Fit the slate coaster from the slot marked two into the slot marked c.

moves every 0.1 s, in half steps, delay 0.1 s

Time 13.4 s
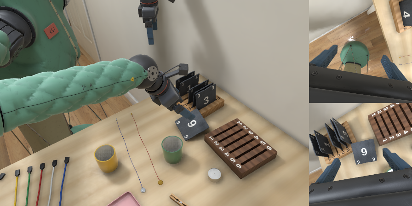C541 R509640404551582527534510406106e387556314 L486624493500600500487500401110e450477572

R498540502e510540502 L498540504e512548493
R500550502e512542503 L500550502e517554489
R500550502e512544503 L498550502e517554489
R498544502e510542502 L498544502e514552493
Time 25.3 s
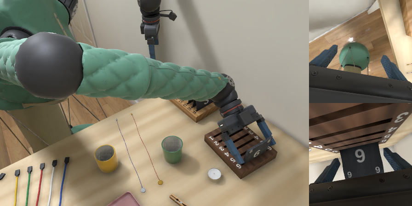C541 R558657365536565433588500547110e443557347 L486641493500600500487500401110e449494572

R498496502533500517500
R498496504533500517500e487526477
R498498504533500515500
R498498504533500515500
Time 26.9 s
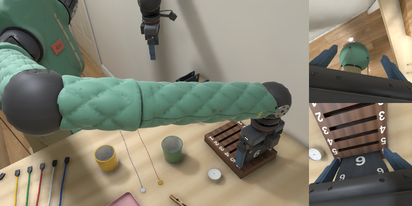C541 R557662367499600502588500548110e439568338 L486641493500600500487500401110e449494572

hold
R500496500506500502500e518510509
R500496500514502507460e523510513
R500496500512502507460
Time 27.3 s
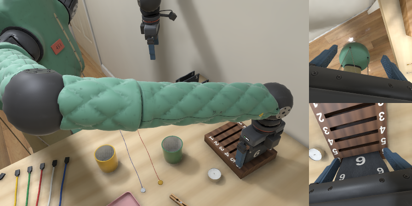C541 R557662367496600508588500547110e439568339 L486641493500600500487500401110e449493572

R498496502504500502460
R498494502500500500460
R498494502500500500490
R498494502500500500490
R498496502500500500490
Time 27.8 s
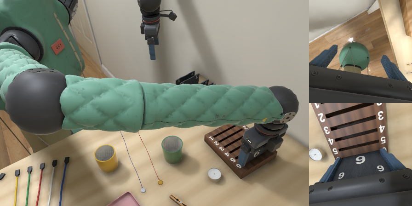C541 R557662367495600509588500547094e440568339 L486641493500600500487500401110e449494572

hold
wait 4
R498484502
R500472502
R500458500
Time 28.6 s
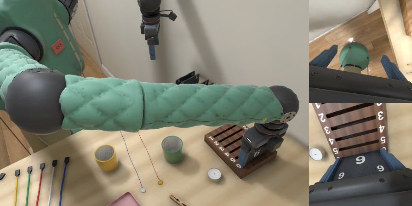C541 R557659367495599509588500547094e439567339 L486641493500600500487500401110e449494572

R500448498
R500428496
R500410498
R493404512
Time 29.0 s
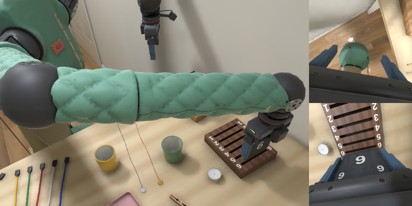C541 R557644366495599509588500547094e437563339 L486641493500600500487500401110e449494572

R487412531498498500500
R475434557
R465458579498496500500
R458478588
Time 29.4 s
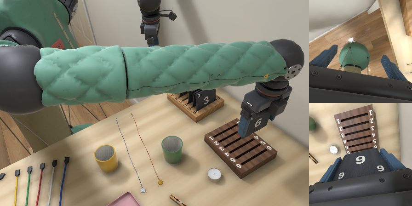C541 R552633379496600507587500549094e434555340 L486641493500600500487500401110e449494572

R458488592498496498500
R458492590
R458494592500496500500
R458492594500496500500
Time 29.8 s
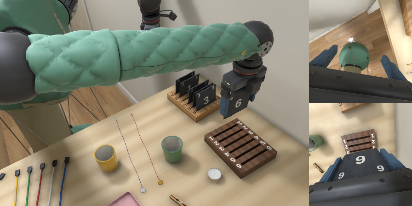C541 R544632395497600506586500551094e432550341 L486641493500600500487500401110e450494572

R458494592498496500500
R456494594
R458492592498496500500
R458492592
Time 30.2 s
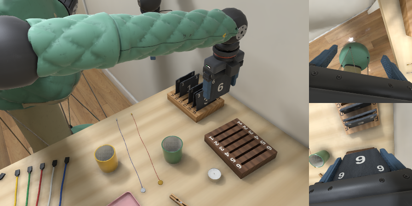C541 R535631413497600505585500553094e432545345 L486641493500600500487500401110e450494572

R458494590500496498500
R456492592500496498500
R458492592498496500500
R460498588
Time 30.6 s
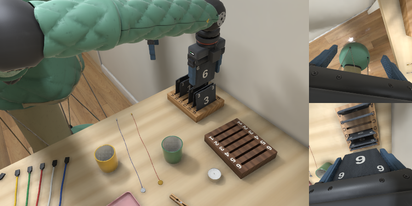C541 R526631431498600504583500555094e434540350 L486641493500600500487500401110e450494572

R465508579498498500500
R476516549
R487520523
R496514506
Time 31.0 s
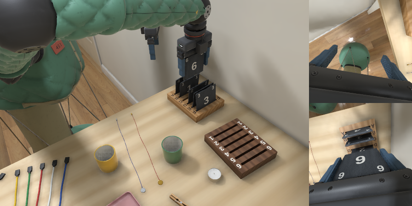C541 R520635442498600503583500556094e438537355 L486641493500600500487500401110e450494572

hold
hold
hold
R498502504
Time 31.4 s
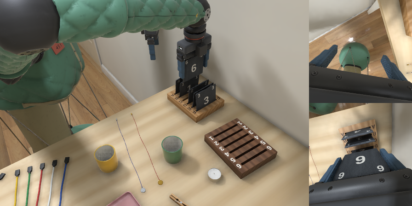C541 R521635442498600503583500556094e438538355 L486641493500600500487500401110e450494572

R498510502500498500500
R498526502
R498538502
R498552502
